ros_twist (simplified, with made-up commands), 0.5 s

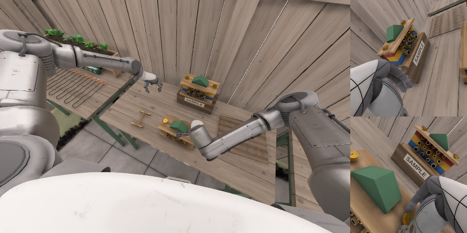R 449 -29 127, 0 -1 -100, 100 -2 0, 17, tips 15 27 134, 16 74 135, 7 47 80, -11 43 72. L 682 274 199, 0 -1 -100, -48 88 -1, 59, tips 12 -13 134, 26 -88 135, 7 -88 135, -11 -44 72. Base. Camera 128 18 770, 54 10 -83, 19 -98 0

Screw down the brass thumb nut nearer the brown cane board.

right_twist: {linear: {x: -0.001, y: -0.011, z: 0.000}, angular: {x: 0.00, y: 0.00, z: 0.00}}
right_gripper: {position: 0.017}
right_thumb: {thumb_x: 0.000, thumb_y: 0.000, thumb_z: 0.000}
right_index: {index_x: 0.000, index_y: 0.000, index_z: 0.000}
right_middle: {middle_x: 0.000, middle_y: 0.000, middle_z: 0.000}
right_ring: {ring_x: 0.000, ring_y: 0.000, ring_z: 0.000}
left_twist: {linear: {x: 0.000, y: -0.001, z: 0.000}, angular: {x: 0.00, y: 0.00, z: 0.00}}
left_gripper: {position: 0.059}
left_thumb: {thumb_x: 0.000, thumb_y: 0.000, thumb_z: 0.000}
left_index: {index_x: 0.000, index_y: 0.000, index_z: 0.000}
left_middle: {middle_x: 0.000, middle_y: 0.000, middle_z: 0.000}
left_ring: {ring_x: 0.000, ring_y: 0.000, ring_z: 0.000}
cmd_vel: {linear: {x: 0.000, y: 0.000}, angular: {z: 0.000}}
